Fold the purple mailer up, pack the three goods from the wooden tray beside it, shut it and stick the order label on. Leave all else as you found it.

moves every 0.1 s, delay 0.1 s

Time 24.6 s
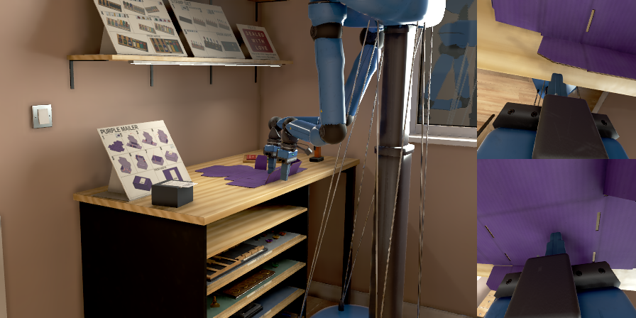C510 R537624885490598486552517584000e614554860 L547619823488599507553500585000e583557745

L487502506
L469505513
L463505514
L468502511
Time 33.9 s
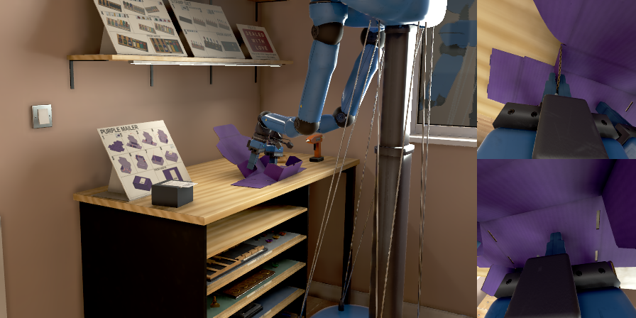C510 R539622884489599489552515584000e617555858 L514614858469595503532508594007e565555785

R510452513514503510540 L511529496505498494500
R515449519519503512535 L508529497505500493500
R521462529520502516500 L503526499504501493500
R527480540519501519500
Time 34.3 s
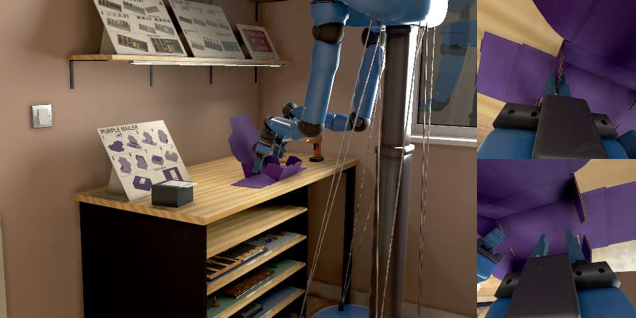C510 R548602892470594515554503584044e635559850 L518619856470595507530502595007e567556781

R521493533514501514500
R508498516506501506500
R500499504502500502500
hold
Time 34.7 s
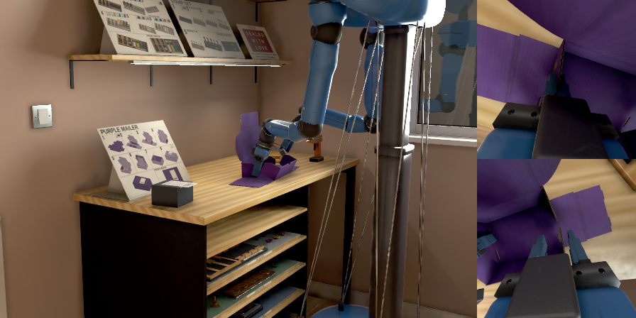C510 R553600900458587527554500584044e646559844 L517621858472596508531501595006e567556781

hold
hold
hold
R490521511502493505500
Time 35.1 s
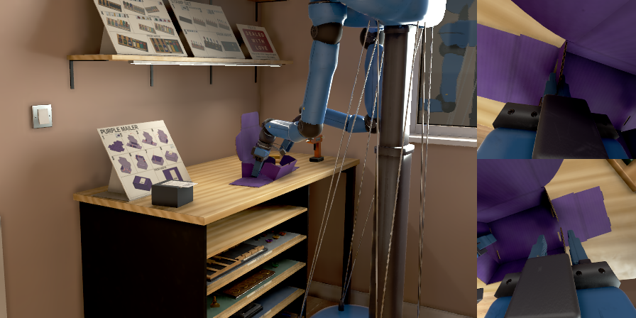C510 R553600900458587527554500584044e646559844 L517621857472596509531500595006e567556781

R482539518504487510496
R483540515505491510500
R486533509505497508486
R490524504503499505500
